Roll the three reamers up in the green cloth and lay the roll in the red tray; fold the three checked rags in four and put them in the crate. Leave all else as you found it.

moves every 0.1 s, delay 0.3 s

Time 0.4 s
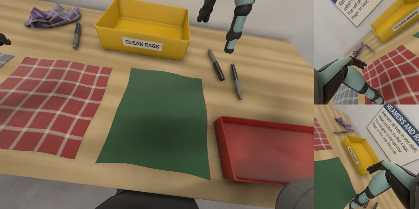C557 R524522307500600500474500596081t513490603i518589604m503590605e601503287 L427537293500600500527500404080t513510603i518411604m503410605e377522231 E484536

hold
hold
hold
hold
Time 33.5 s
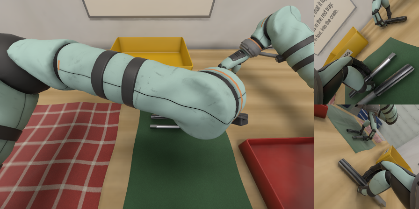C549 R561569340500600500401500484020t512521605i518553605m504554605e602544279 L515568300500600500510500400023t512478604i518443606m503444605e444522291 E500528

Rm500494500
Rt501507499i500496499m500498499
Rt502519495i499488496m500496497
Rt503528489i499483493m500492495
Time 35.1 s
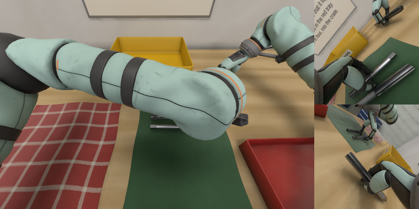C549 R561569340499600500401499484000t513536601i518542603m504541603e602544279 L515568300500600500510500400023t512479605i518443606m503443605e444521291 E500528

Rt503511496i498489496m501497499
Rt503510496i498490496
Rt502506498i500494498m500499499 L499496499
Rt500502499i501499499m499500500 L499491499
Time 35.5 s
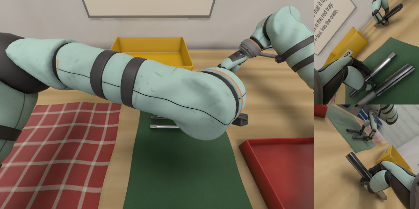C549 R561569340499600500401499484000t512537601i518542604m503540603e602544279 L515568300500600500510500400023t512479605i518443606m503443605e444521291 E500528

Rt500501499i502500499m500501500 L499488499
Rt500500499i501501499m500502500 L499487498
Rt500499499i501502499m500503499 L494486499
Rt500498500i500502500m500503500 L485485502500501500500
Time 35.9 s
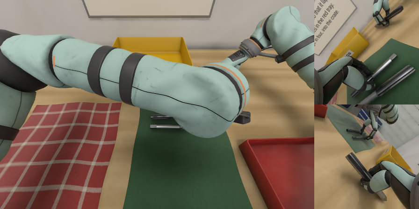C549 R561569340499600500401499484000t512535602i518543605m503540603e602544279 L515567300500600500510500400023t512479605i518443606m503443605e444520290 E500528

Rt500489502i500511501m499514501 L475483504500502500500
Rt500481502i500518501m500519501 L466481505500502500500e464502498
Rt501480502i500518500m500518500 L461483506500502500500e461508497
Rt501484501i499514500m501511500 L460488507500502500500
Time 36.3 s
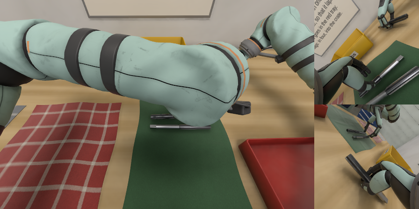C549 R561569340499600500401499484000t512533602i518546604m503545603e602544279 L510560301500600500509500400023t512479605i518443606m503443605e440517289 E500528

Rt500497501i499502501m501501501 L459492508500502501500
Rt500505500i499496501m501497501 L459494508500502501500
L459494508e461515488
Rt500506500i500497500m500498500 L458494508500501500500e461519486
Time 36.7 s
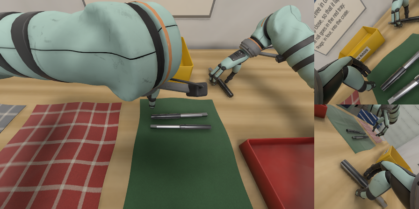C549 R561569340499600500401499484042t513511604i518566605m503565604e602544279 L494554304501600500505500400023t512479605i518443606m503443605e423518287 E500528

Rt500503500i500498500 L457495508
Rt500506499i500495499m500498500 L456497508500501501500
Rt501510498i500493498m500496499 L461497507500502501500
Rt500499500i500501500m499500500 L470498506
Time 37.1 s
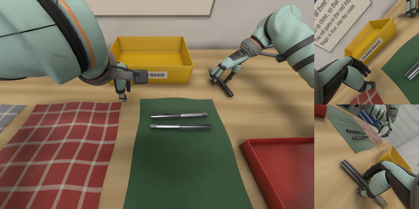C550 R561568340499600500401499484032t513517604i517561606m504561605e602544279 L478552307501600500503500400023t512479605i518443606m503443605e404523281 E500528

Rm500501501 L482498503
Rt499494501m500502501 L493498501
Rt500498500
Rt500499500
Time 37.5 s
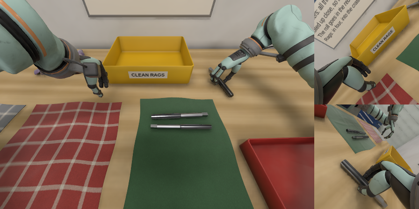C550 R561568340499600500401499484024t513522604i517558605m503559605e603544279 L460552311500600500501500400023t512479605i518443606m503443605e390528271 E500528

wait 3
R501499499m500500499 L501499498
hold
L501498499
hold
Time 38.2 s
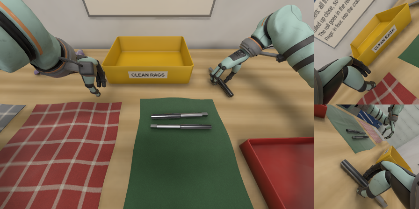C550 R561568340499600500401499484030t513518604i517560605m503560606e603544279 L459552311500600500501500400023t512479605i518443606m503443605e389528270 E500528

Rm500500501
Rt500501501i500499500m500499501
R498498501500501500500t500505499i500497499m500499500
R497497504t501511498i500492499m500497499
R497497503t500501500i501500500m500499500
Rt500497501i500502501
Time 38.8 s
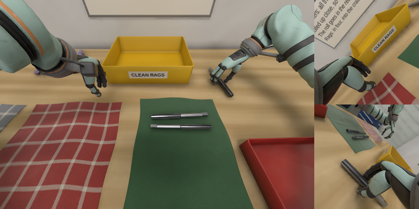C550 R561568340499600500401499484030t513518604i517560605m503560605e603544279 L459552311500600500501500400023t512479605i518443606m503443605e389528271 E500528

Rt499495501
hold
Rt500503500i500497500m500497500
Rt500506500i500494500m500495500
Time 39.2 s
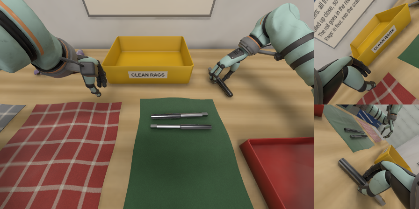C550 R560568341499600500401499485024t513522604i518558605m504559605e601543280 L459552311500600500501500400023t512479605i518443606m503443605e389528271 E500528

Ri500494500m500495500
Rt500505500i500494500m500495500
Rt500499500i500498500m500497500
Rt501506498i500495498m500498499
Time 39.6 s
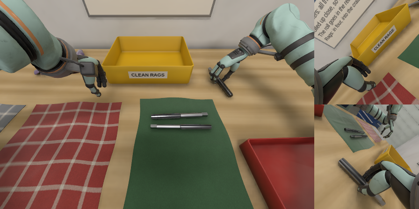C550 R560568341499600500401499485019t513523605i518555606m504555605e601543280 L459552311500600500501500400023t512479605i518443606m503443605e389528271 E500528

Rt501513496i500491497m500497498
Rt502518494i500489496m500496497
Rm500495498
Ri499489496
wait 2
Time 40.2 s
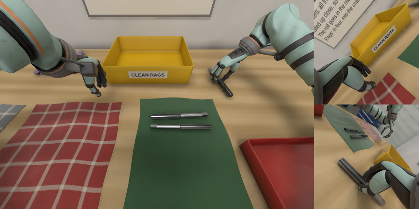C550 R560568341499600500401499485016t513525604i518553605m503553605e601543280 L459552311500600500501500400023t512479605i518443606m503443605e389528271 E500528

R500494498
R500491498
R499490499
R499489499
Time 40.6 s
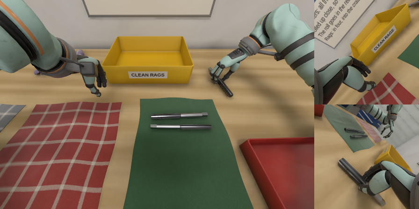C550 R560568341499600500401499485015t513525604i518552605m503553605e601543280 L459552311500600500501500400023t512479605i518443606m503443605e389528271 E500528

R499489498
R500489498
R500492498
hold
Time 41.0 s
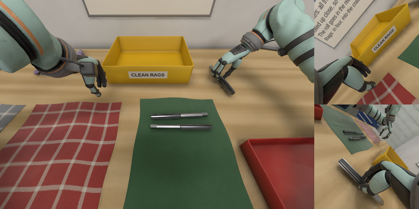C550 R560564341499600500401499485013t513527604i518552605m503553605e601541280 L459552311500600500501500400023t512479605i518443606m503443605e389528270 E500528

R499497499
hold
R500497498500501500500
R500495494500504500500
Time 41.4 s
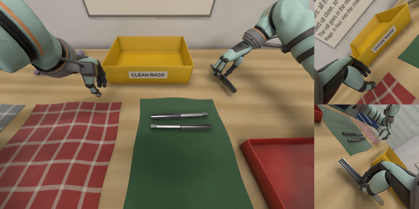C550 R560562341499600500401499485013t513527604i518552605m503553605e600540280 L459552311500600500501500400023t512479605i518443606m503443605e389528271 E500528

R499493491500507500500
R498492487500510500500
R498491485500513500500t501514495
R497490485500514500500
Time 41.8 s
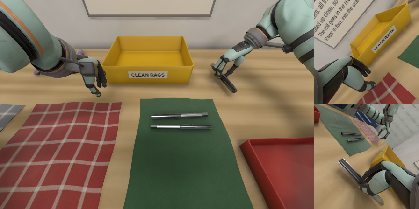C550 R560562340500600500401499488013t513527604i518552605m503553605e602540279 L459552311500600500501500400023t512479605i518443606m503443605e389528270 E500528

R496491485500514500500
R495492486500513500500
R495493487500513501500
R494493487500514501500
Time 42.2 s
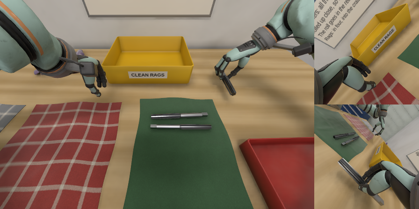C550 R559559334500600500400500509013t513527604i518552605m503553605e609540273 L459552311500600500501500400023t512479605i518443606m503443605e389528271 E500528

R494495487500514500500
R493496488500513500500
R492497488499513500500
R491497488499513500500
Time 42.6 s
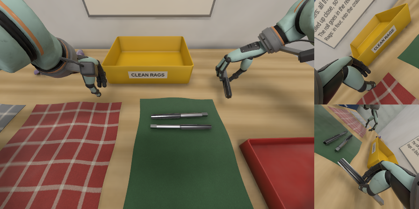C550 R557557329500600500405500530013t513527604i518552605m503553605e615538267 L459552311500600500501500400023t512479605i518443606m503443605e389528271 E500528

R489497488500513501500
R487497488500514501500
R485497489500514500500
R484497489500513500500
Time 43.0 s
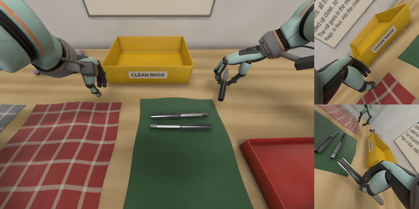C550 R553556324500600500413500549013t513527604i518552605m503553605e619536262 L459552311500600500501500400023t512479605i518443606m503443605e389528271 E500528

R483498489500513500500
R482498490500514500500
R481497490500514500500
R482497491500513500500
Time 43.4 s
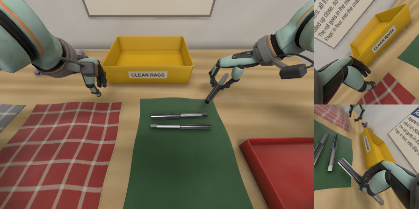C550 R547556320500600500424500564013t513527604i518552605m503553605e620533261 L459552311500600500501500400023t512479605i518443606m503443605e389528271 E500528

R482497492500513500500
R482497492500514500500
R483497492500514501500
R483499493500513501500
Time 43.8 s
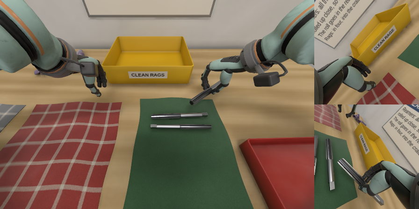C550 R539556316500600500439500579013t513527604i518552605m503553605e617530264 L459552311500600500501500400023t512479605i518443606m503443605e389528271 E500528

R483500494500513500500
R484501494500514500500
R484502495500514500500t500514496m500495498
R483504495500513500500
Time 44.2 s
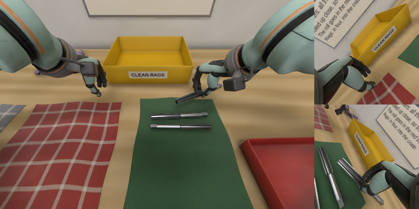C550 R532556313499600500457500590013t513527604i518552605m503553605e612527269 L459552311500600500501500400023t512479605i518443606m503443605e389528271 E500528

R483505495500513500500
R483505495500514500500
R484505496501513500500
R487504497501511500500
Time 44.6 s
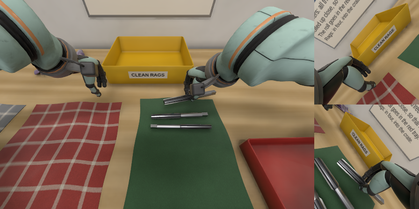C550 R523559311500600500479500598013t512526604i518551605m503553605e603523276 L459552311500600500501500400023t512479605i518443606m503443605e389528271 E500528

R491503497500508500500
hold
R499498499
hold
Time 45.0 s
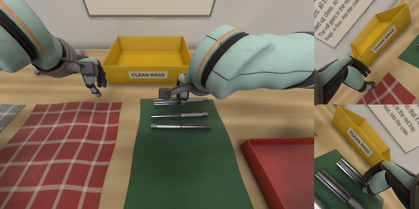C550 R517562310500600500498500600013t512526604i518551605m503553605e594519281 L459552311500600500501500400023t512479605i518443606m503443605e390528271 E500528

hold
R500499498
R500501498500501500500
R500503498
R500504498
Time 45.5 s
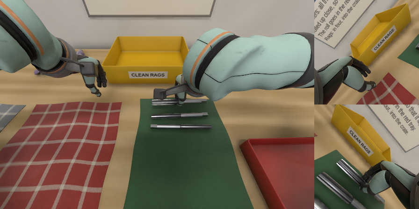C550 R516563310500600500499500600013t512526604i518551605m503553605e591518282 L459552311500600500501500400023t512479605i518443606m503443605e389528271 E500528

R500505499500501500500t502515495m501495498
R500504499
R500503498
R500501498
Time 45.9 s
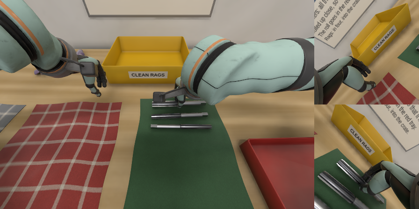C550 R516565310500600500500500600013t512526604i518551605m503553605e591519282 L459552311500600500501500400023t512479605i518443606m503443605e389528271 E500528

hold
hold
R500500499t501508498i500495499m500498499
Rt499500500i500499500m500499500
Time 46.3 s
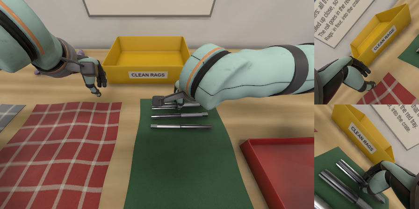C550 R516567310500600500501500600013t512526604i518551605m504553605e591520283 L459552311500600500501500400023t512479605i518443606m503443605e389528271 E500528

Rt500499500i500501500m500501500
Rt500498500i500501500m500502500
Rt500498500i500502500m500503500
Rt500498500i500503500m500503500
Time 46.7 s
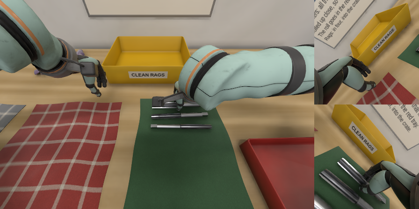C550 R516568310500600500501500600015t512525604i518552605m504553605e591520283 L459552311500600500501500400023t512479605i518443606m503443605e389528271 E500528

Rt500498500
Rt501498500i500503500
Rm500501500
hold
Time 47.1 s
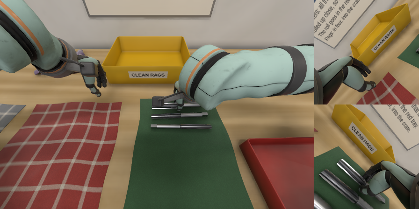C550 R516567310500600500501500600020t511523604i518555605m504556605e591520283 L459552311500600500501500400023t512479605i518443606m503443605e389528271 E500528

hold
hold
hold
hold
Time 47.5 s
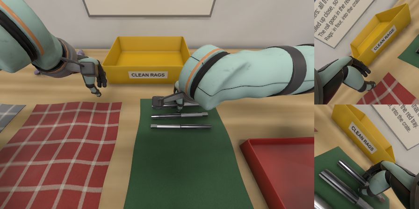C550 R516567310500600500501500600023t512522604i518557605m504558605e591520283 L459552311500600500501500400023t512479605i518443606m503443605e389528271 E500528

R501496499499500500500t500497500i500503500m500503500
R500493499498500500500t500491500i500509500m500508500
R500492499498500500500t500486500i500514500m500513500
R500493499498500500500t500483500i500517500m500516500
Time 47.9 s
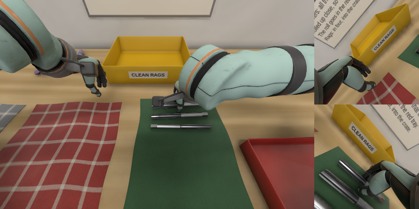C550 R516567310500600500501500600024t512521604i518557605m504558605e591520283 L459552311500600500501500400023t512479605i518443606m503443605e389528271 E500528

R500494500498500500500t500482500i500517500m500518500
R500495499497500500500t501481499i500517499m500518500
R501496499497500500500t501485498i500512499m500514500
R501496499498500500500i500507499
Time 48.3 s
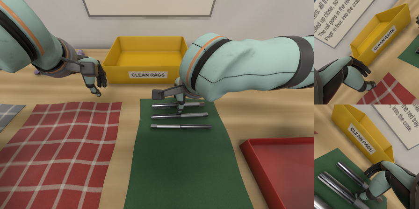C550 R516565310500600496501504600055t512507605i518574606m504573605e591519282 L459552311500600500501500400023t512479605i518443606m503443605e390528271 E500528

R500497499498500500500t500497499
R500498498498500500500
R500498498498500500500
R501498498498500500500
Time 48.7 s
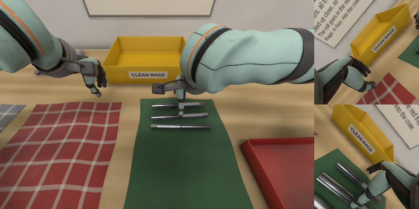C550 R516564310500600492501508600081t513490603i518589604m504589605e591518282 L459552311500600500501500400023t512479605i518443606m503443605e389528271 E500528

R501498497497500501500
R500498496
R500498496498500500500
R500498496497500499500
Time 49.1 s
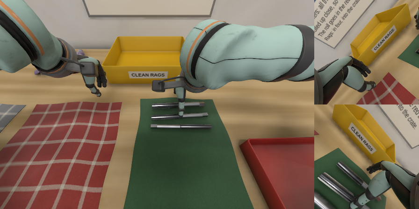C550 R516563309500599489501511599081t513489603i518589604m504590605e591518282 L459552311500600500501500400023t512479605i518443606m503443605e390528271 E500528

R500498496497500500500
R500498496498500500500
R501499495498500500500
R500499495
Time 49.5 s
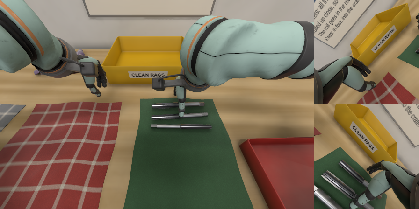C550 R516563308500599484501516599081t513489603i518589604m504590605e591517282 L459552311500600500501500400023t512479605i518443606m503443605e389528271 E500528

R500500494499500500500
R500501493498500500500
R500501493
R500502493499500500500
